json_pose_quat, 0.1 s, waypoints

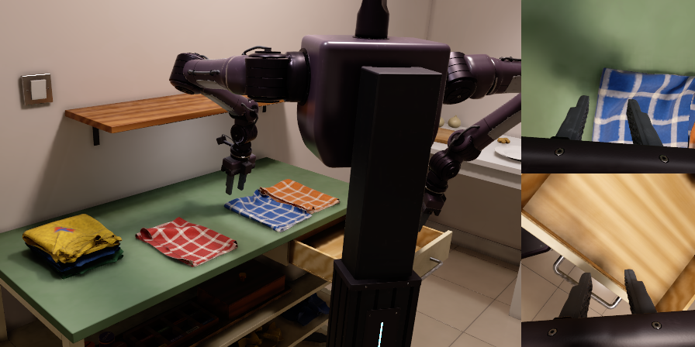R 250 -294 851, 26 15 -96, 96 -18 23, 38. L 555 206 864, 19 8 -98, 57 -82 4, 44. Base. Camera -1062 485 1492, 92 -21 -33, -21 -98 4
{"right": {"position": [0.250, -0.294, 0.851], "rotation": [0.028, 0.755, 0.639, 0.147], "gripper": 0.038}, "left": {"position": [0.555, 0.206, 0.864], "rotation": [0.010, -0.948, -0.301, -0.105], "gripper": 0.044}, "base": [0.000, 0.000, 0.000]}

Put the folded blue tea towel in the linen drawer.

{"right": {"position": [0.272, -0.261, 0.858], "rotation": [0.013, 0.824, 0.556, 0.109], "gripper": 0.043}, "left": {"position": [0.555, 0.207, 0.864], "rotation": [0.012, -0.949, -0.297, -0.104]}}
